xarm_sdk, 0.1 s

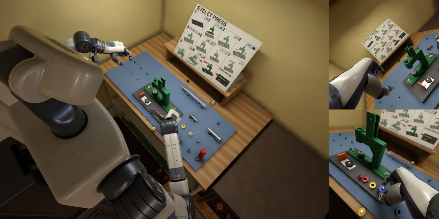R 425 43 68, -7 33 -94, 97 24 1, 10, tips 15 29 124, 16 63 125, 7 45 63, -10 42 56, -22 42 51. L 418 361 273, 31 -12 -94, -89 32 -34, 24, tips 15 -20 124, 15 -74 126, 6 -44 74, -10 -40 66, -22 -39 59. Base. Camera 71 -276 961, 38 35 -86, 74 -67 5
right.set_servo_cartesian([425.5, 43.0, 67.8, 179.2, -19.9, 104.0])
right.set_gripper_position(88)
right.move_thumb(15.1, 29.2, 124.1)
right.move_index(15.6, 62.8, 124.8)
right.move_middle(6.8, 45.3, 62.6)
right.move_ring(-10.3, 42.0, 56.1)
right.move_little(-21.8, 41.7, 50.7)
left.set_servo_cartesian([417.9, 361.4, 272.6, -160.3, -0.3, -109.8])
left.set_gripper_position(213)
left.move_thumb(14.7, -19.9, 124.1)
left.move_index(14.8, -74.0, 125.6)
left.move_middle(6.5, -44.0, 74.1)
left.move_ring(-9.9, -40.0, 65.8)
left.move_little(-21.6, -39.1, 59.2)
base.move(0.0, 0.0, 0.0)

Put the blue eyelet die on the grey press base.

right.set_servo_cartesian([426.3, 42.5, 62.8, 181.0, -20.6, 103.4])
right.set_gripper_position(0)
right.move_thumb(16.1, 40.3, 121.2)
right.move_index(17.2, 51.6, 121.4)
right.move_middle(6.8, 44.8, 62.9)
right.move_ring(-10.5, 42.2, 55.9)
right.move_little(-21.4, 41.7, 50.6)
left.set_servo_cartesian([418.1, 361.4, 272.5, -160.3, -0.3, -109.8])
left.set_gripper_position(216)
left.move_thumb(14.8, -20.0, 124.1)
left.move_index(14.7, -73.8, 125.6)
left.move_middle(6.4, -44.1, 74.3)
left.move_ring(-9.9, -40.0, 66.0)
left.move_little(-21.5, -39.1, 59.2)
